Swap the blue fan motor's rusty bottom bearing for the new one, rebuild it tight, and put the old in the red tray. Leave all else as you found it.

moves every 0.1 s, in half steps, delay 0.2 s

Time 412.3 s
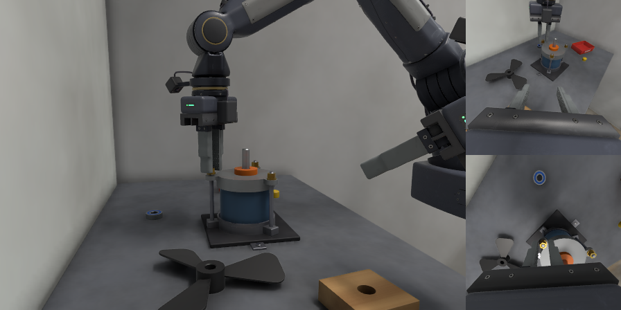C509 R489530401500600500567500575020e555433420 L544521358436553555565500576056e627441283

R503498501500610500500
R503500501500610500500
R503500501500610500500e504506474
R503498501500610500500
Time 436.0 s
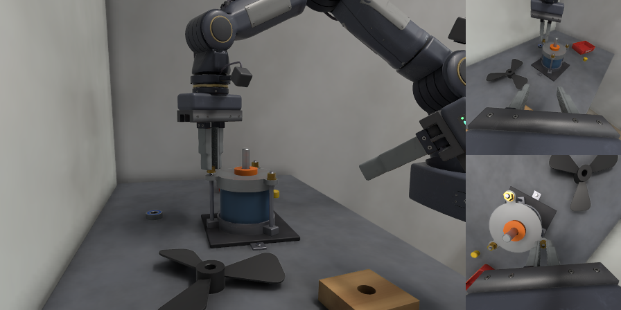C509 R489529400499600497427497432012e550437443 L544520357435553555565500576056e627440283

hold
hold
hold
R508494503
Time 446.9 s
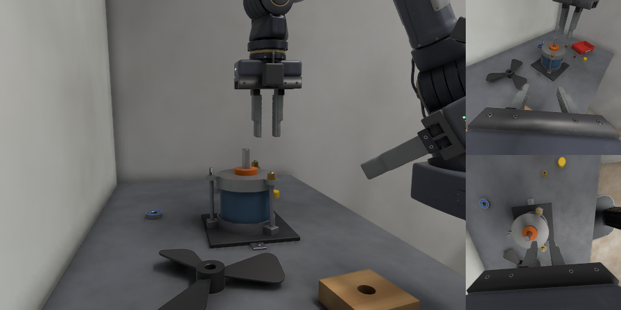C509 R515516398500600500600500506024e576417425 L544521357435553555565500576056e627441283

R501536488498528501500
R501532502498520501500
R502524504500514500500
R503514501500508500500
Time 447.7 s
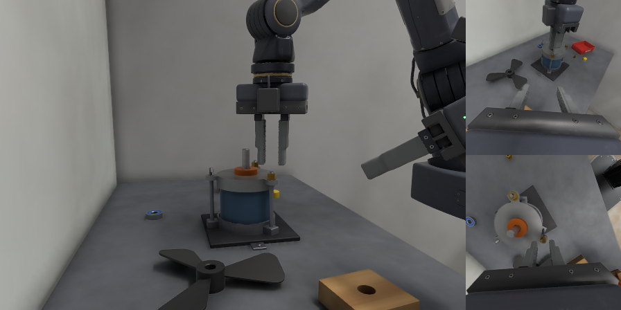C509 R515526392500600501596500473024e573420417 L544521357435553555565500576056e627441283

R501518502
R502514499
R502514499
R503512501
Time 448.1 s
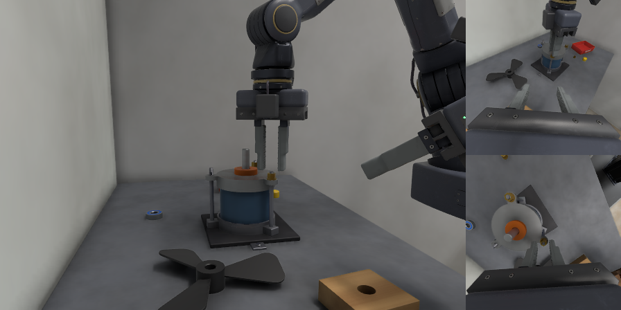C509 R515529392500600500595500469024e572421416 L544521357435553555565500576056e627441283

R503506501
hold
hold
R501500502500498500476
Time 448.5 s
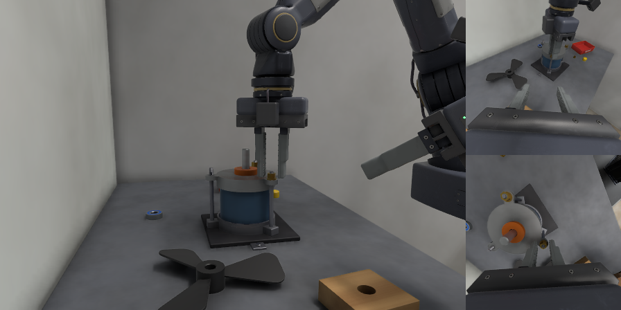C509 R515531392500600500595500469024e571422415 L544521357435553555565500576056e627441283

R501500502500492500500
R503498501500476500500
R503498501500454500500
R501498502500426500500
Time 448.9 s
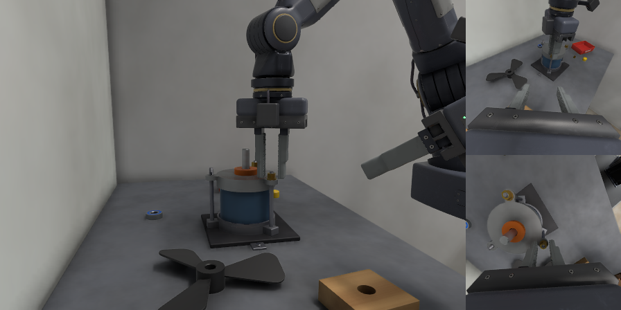C509 R515531391500600500597500477018e571422416 L544521357435553555565500576056e627441283

R503498501500404500500
R503498501500396500500
R503498501500394500500
R503498501500394500500
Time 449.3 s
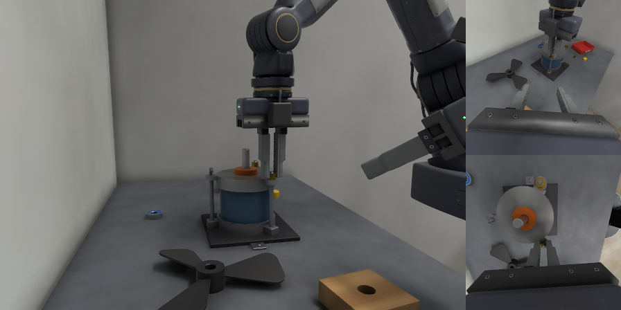C509 R515531392500600500590500543012e568422422 L544521357435553555565500576056e627441283

R503498501500394500500
R503498501500392500500
R503498501500392500500
R503498501500392500500
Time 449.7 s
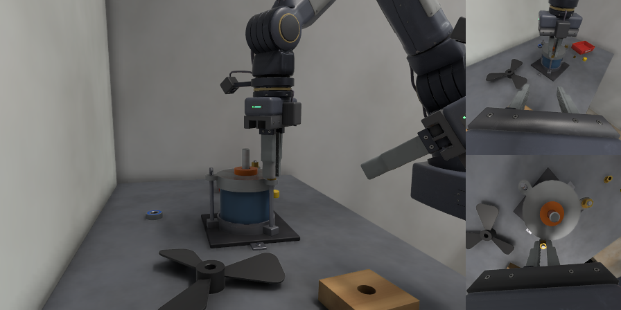C509 R515531392500600500532500595012e565423428 L544521357435553555565500576056e627441283

R503498501500394500500
R503498501500394500500
R503498501500392500500
R503498501500392500500
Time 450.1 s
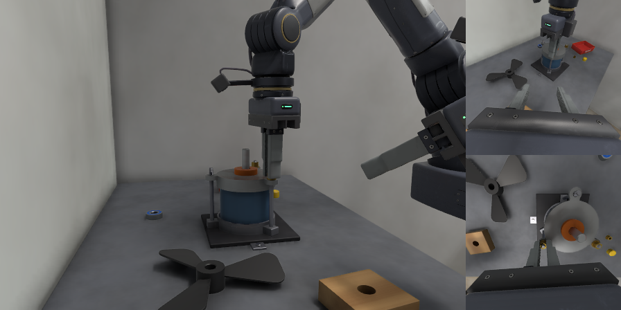C509 R515531392500600500453500588012e563425433 L544521357435553555565500576056e627441283

R503498501500392500500
R503498501500392500500
R503498501500394500500
R503498501500392500500
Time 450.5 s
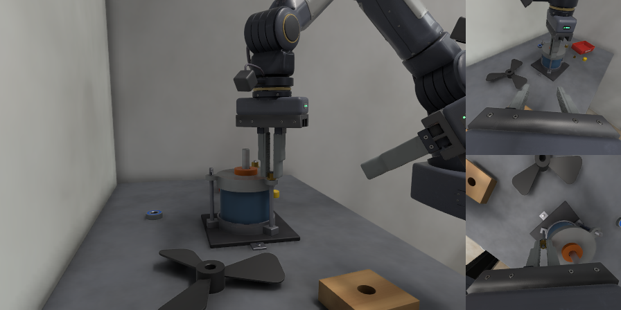C509 R515531392501600500404501527012e560428438 L544521357435553555565500576056e627441283

R503498501500394500500
R503498501500392500500e485518524
R503498501500392500500
R503498501500394500500
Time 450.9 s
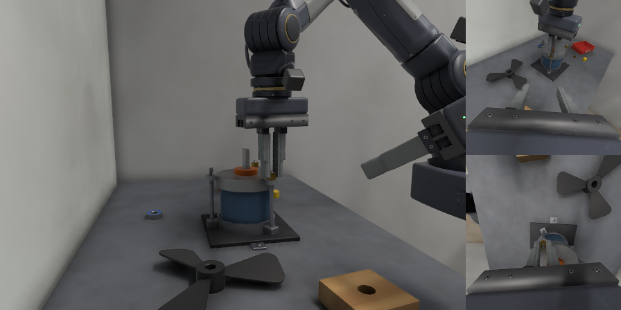C509 R515531392500600500415501448012e557431443 L544521357435553555565500576056e627441283

R503498501500394500500
R503498501500392500500
R503498501500402500500
R503498501500438500500
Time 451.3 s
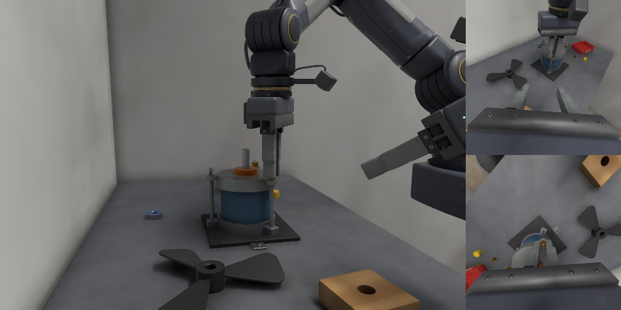C509 R515531392500600501479501402012e555434447 L544521357435553555565500576056e627441283

hold
R503500501500496500500
hold
hold
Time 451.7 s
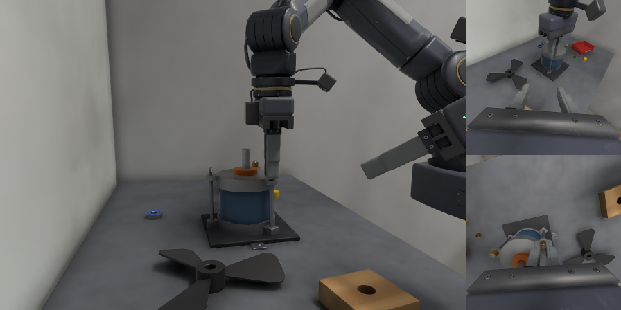C509 R515531392500600501507501400012e554435449 L544521357435553555565500576056e627441283

R503500501500504500510
R503500501499510498509
R503500501499526498500
R503498501500546500500
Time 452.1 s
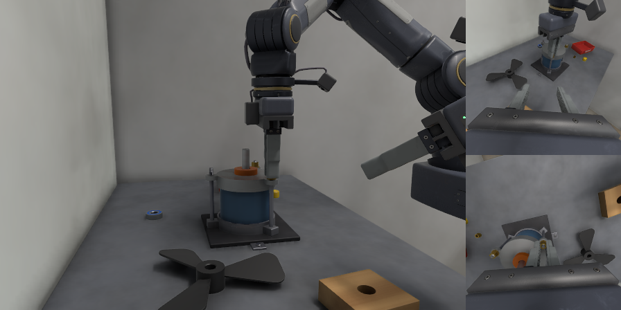C509 R515531392500600500504500400012e554435449 L544521357435553555565500576056e627441283

R503498501501574502500
R503498501500598500500
R503498501500606500500
R500498500500610500500
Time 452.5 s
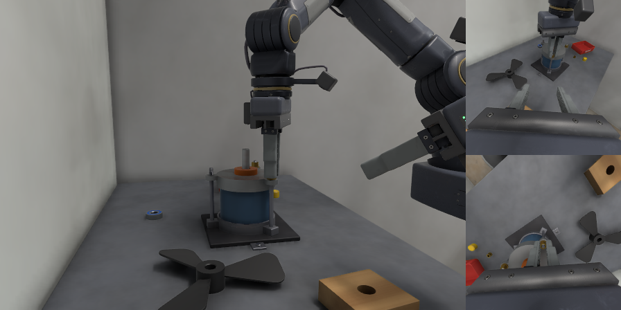C509 R516531392500600500452500412020e556432446 L544521357435553555565500576056e627441283

R500498500500610500500
R500498500500610500500
R503498501500612500500e507490481
R503498501500608500500
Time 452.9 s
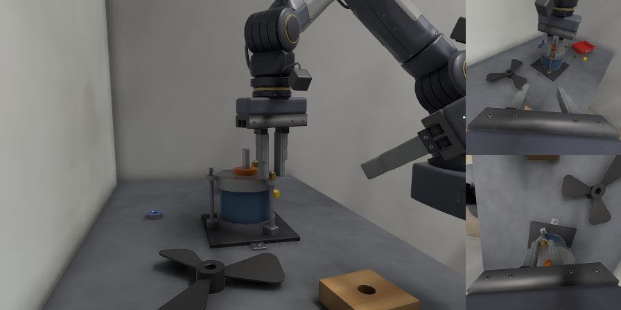C509 R515531392500600500403500477021e558429441 L544521357435553555565500576056e627441283

R503498501502608499500
R502498499502610499500
R502500499500610500500
R502500499500608500500
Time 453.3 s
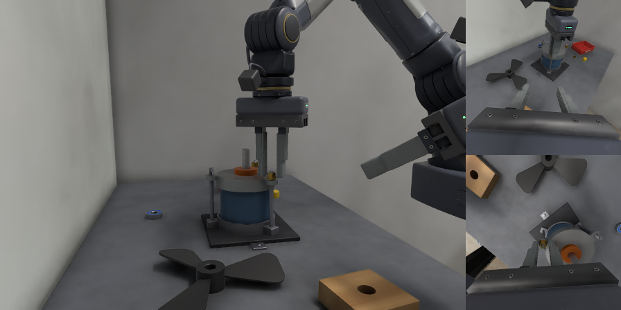C509 R515531392501600500418500557021e561427436 L544521357435553555565500576056e627441283

R503498501500610500500
R501498502501608502500
R501498502501608502500
R502498499500610500500
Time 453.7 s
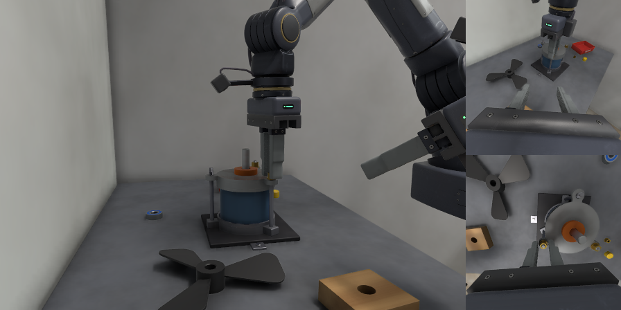C509 R515531392500600500487500599021e564424431 L544521357435553555565500576056e627441283

R502498499500610500500
R503500501500608500500
R503500501498610501500
R501498502500610500500
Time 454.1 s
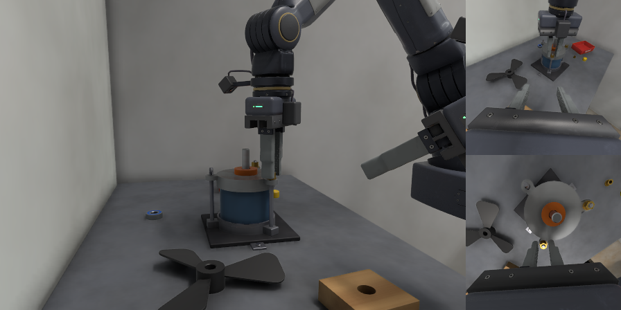C509 R515531392500600500564500576021e567423425 L544521357435553555565500576056e627441283

R503498501500610500500e510498474
R502498499500610500500
R503500501500610500500
R501498502500602500500
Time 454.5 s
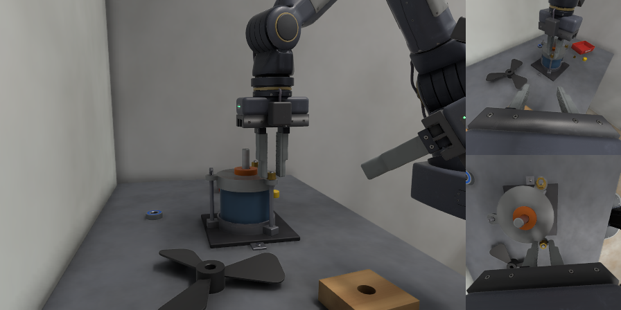C509 R515531392500600500600500503021e569422418 L544521357435553555565500576056e627441283

R501498502500564500500
hold
hold
hold
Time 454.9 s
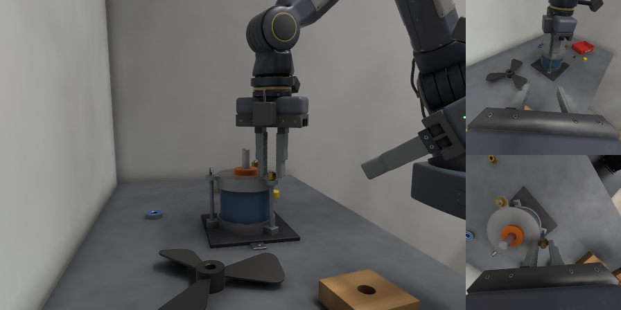C509 R515531392500600500590500456021e571422414 L544521357435553555565500576056e627441283

R503498501501528502500
R503498501501558502500
R502498499500570500500
R501500502500564500500
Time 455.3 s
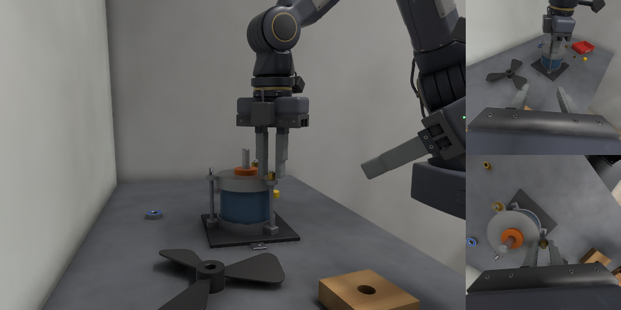C509 R515531392500600500578500438021e573422411 L544521357435553555565500576056e627441283

R501500502500540500500
hold
hold
hold
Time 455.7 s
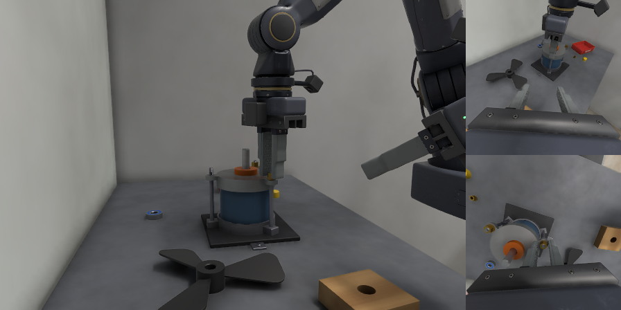C509 R515531392500600500555500417021e574422408 L544521357435553555565500576056e627441283

R503498501500496500479
R503498501500490500500
R501500502500474500500
R501500502500454500500
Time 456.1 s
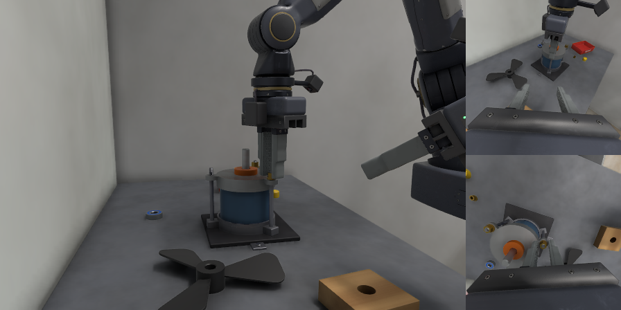C509 R515531392500600500558500419021e574422408 L544521357435553555565500576056e627441283

R501498502500428500500
R503498501500408500500
R503498501500398500500
R503498501500396500500
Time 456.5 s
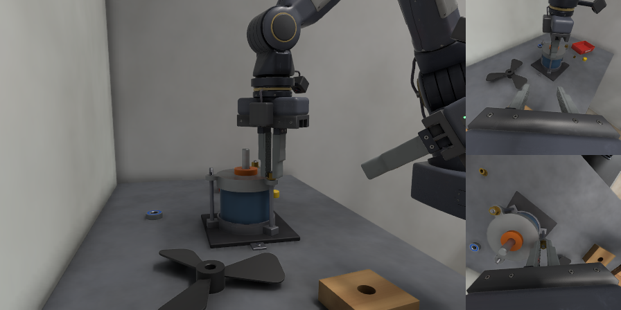C509 R515531392500600500591500458012e572422413 L544521357435553555565500576056e627441283

R503498501498398501500
R503498501500396500500
R503498501500396500500
R503498501499396498500
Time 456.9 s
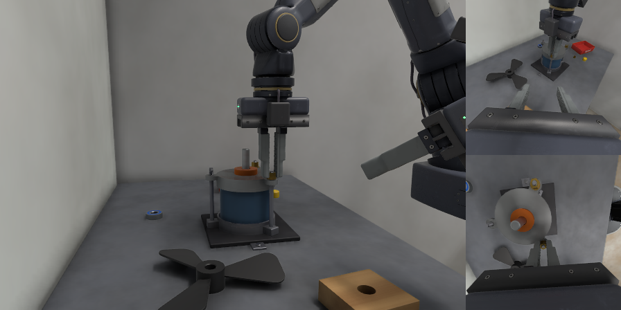C509 R515531392500600500594500535012e569422420 L544521357435553555565500576056e627441283

R503498501499398498500
R503498501500398500500
R503498501500398500500
R503498501500396500500
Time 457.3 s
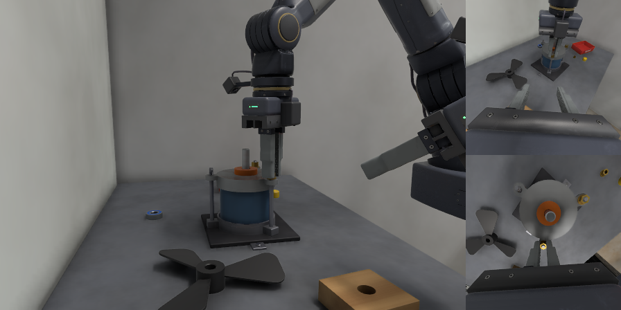C509 R515531392500600500542500591012e566423427 L544521357435553555565500576056e627441283

R503498501500394500500
R503498501500394500500
R503498501500396500500
R503498501500396500500
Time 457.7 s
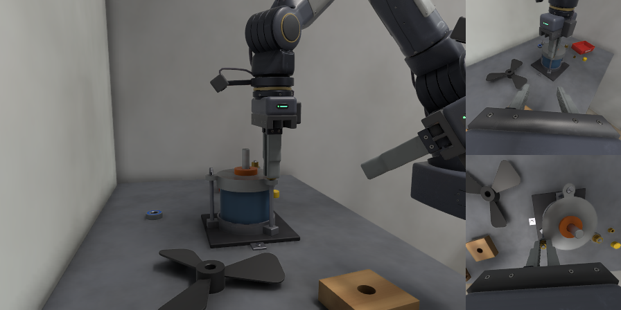C509 R515531392500600500464500593012e563425432 L544521357435553555565500576056e627441283

R503498501500398500500
R503498501500398500500
R503498501500398500500
R503498501500394500500
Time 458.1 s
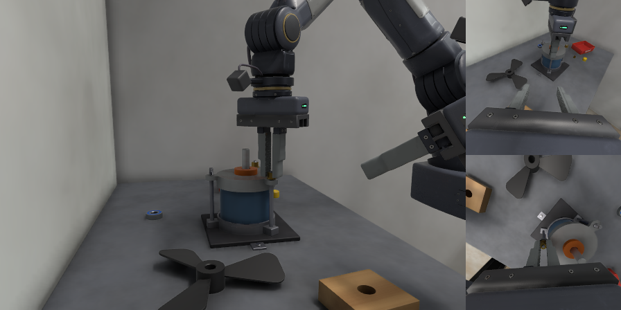C509 R515531392500600500409500541012e561427437 L544521357435553555565500576056e627441283

R503498501500394500500
R503498501500396500500
R503498501500396500500
R503498501500396500500
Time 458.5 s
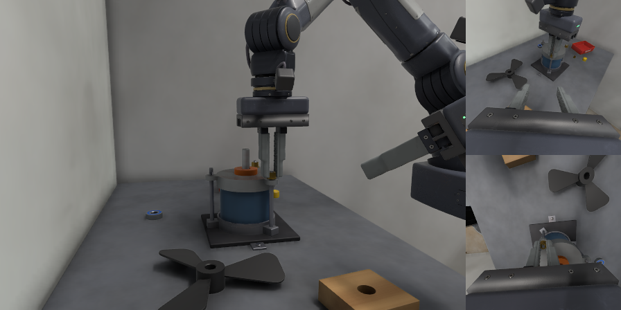C509 R515531392500600500407500463012e558429442 L544521357435553555565500576056e627441283

R503498501500396500500
R501498502500396500500
R501498502500394500500
R501498502500404500500
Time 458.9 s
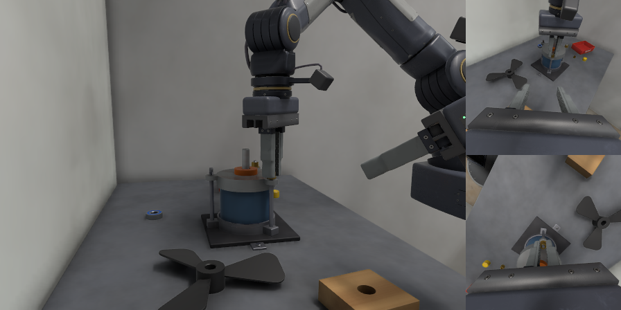C509 R515531392500600500461500408012e556432446 L544521357435553555565500576056e627441283

R501498502500442500500
R501498502501478502500
hold
hold
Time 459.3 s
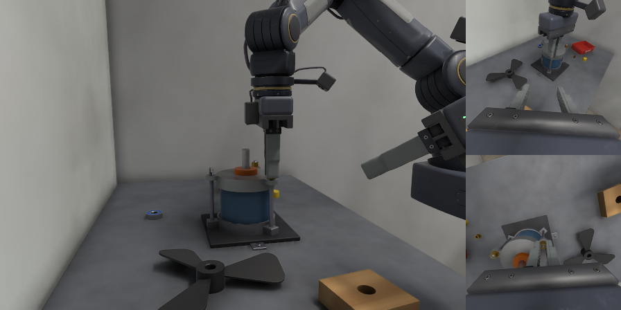C509 R515531392500600500507500400012e554434448 L544521357435553555565500576056e627441283

R501498502500504500510
R501498502500510500509
R501498502501526502500
R501498502501546502500e502498495
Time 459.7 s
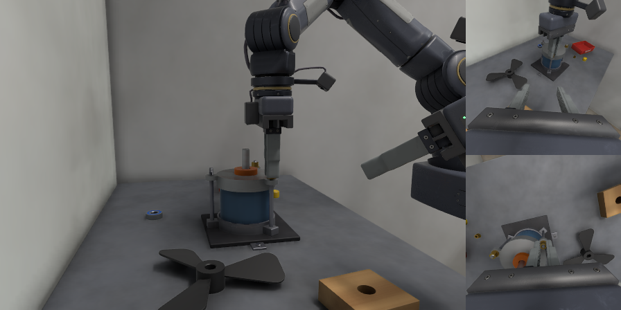C509 R515531392500600500503500400012e555434448 L544521357435553555565500576056e627441283

R503498501500574500500
R504498498500598500500
R502498499500610500500
R502498499500612500500
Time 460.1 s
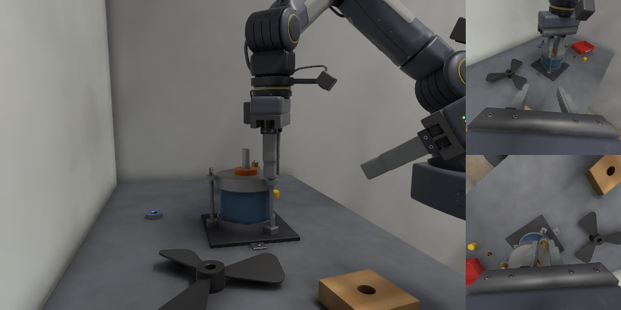C509 R515531392500600500453500412021e556432446 L544521357435553555565500576056e627441283

R502498499500610500500
R502498499500610500500
R503498501500612500500
R503498501500610500500
